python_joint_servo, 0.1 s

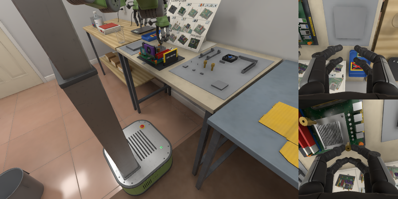R joints -43 29 15 53 139 120 105, 468 170 872, -1 0 -100, 22 97 0, 9, tips 18 -12 146, 18 13 146, -18 6 143, -18 -5 143. L joints 28 -11 67 54 125 142 5, 460 398 952, 0 0 -100, 4 100 0, 28, tips 18 22 146, 18 -22 147, -18 -23 147, -18 22 146. Torso joints 777. Base. Camera -132 -549 1193, 37 65 -66, 80 -59 -13
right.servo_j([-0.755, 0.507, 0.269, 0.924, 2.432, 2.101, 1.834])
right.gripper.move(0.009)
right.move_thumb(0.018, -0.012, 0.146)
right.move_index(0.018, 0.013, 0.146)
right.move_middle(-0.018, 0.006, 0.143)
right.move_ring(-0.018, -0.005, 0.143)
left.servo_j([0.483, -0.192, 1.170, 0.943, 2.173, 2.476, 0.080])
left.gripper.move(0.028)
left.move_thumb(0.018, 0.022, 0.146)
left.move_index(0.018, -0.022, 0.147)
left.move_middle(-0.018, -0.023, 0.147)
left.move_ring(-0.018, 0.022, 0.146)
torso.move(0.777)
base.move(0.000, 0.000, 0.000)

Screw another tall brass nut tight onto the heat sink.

right.servo_j([-0.751, 0.481, 0.251, 0.996, 2.404, 2.143, 2.319])
right.gripper.move(0.000)
right.move_thumb(0.018, -0.001, 0.141)
right.move_index(0.018, -0.004, 0.139)
right.move_middle(-0.018, -0.004, 0.138)
right.move_ring(-0.018, 0.005, 0.139)
left.move_index(0.018, -0.021, 0.147)
left.move_ring(-0.018, 0.023, 0.146)
